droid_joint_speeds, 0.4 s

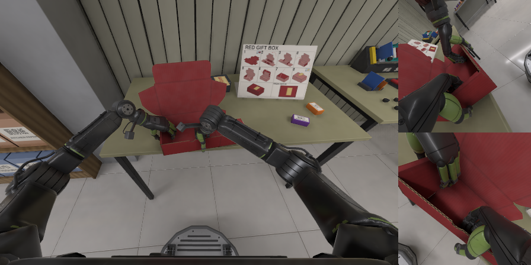R joints 53 15 -61 92 38 -89 45, 489 -8 800, -24 -5 -97, 93 27 -24, 38, tips 15 15 124, 21 66 124, 4 70 124, -12 68 121, -27 71 109. L joints 49 39 -49 84 85 -69 -54, 525 165 806, 11 -1 -99, -17 98 -3, 42, tips 16 -26 123, 21 -83 125, 4 -83 125, -13 -83 121, -27 -87 110. Torso joints 366. Base. Head 0 49. Camera 97 1 1332, 66 0 -75, 0 -100 0

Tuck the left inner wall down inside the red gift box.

[0.00, 0.00, 0.00, 0.00, 0.00, 0.00, 0.00, 0.56, 0.000, 0.000, 0.000, 0.000, 0.000, 0.000, 0.000, 0.000, 0.000, 0.000, 0.000, 0.000, 0.000, 0.000, 0.000, 0.00, 0.00, 0.00, 0.00, 0.00, 0.00, 0.00, 0.62, 0.000, -0.004, 0.000, 0.000, 0.006, 0.000, 0.000, 0.006, 0.000, 0.000, 0.002, 0.000, 0.000, -0.003, 0.000, 0.000, 0.000, 0.000, 0.000, 0.00, 0.00]
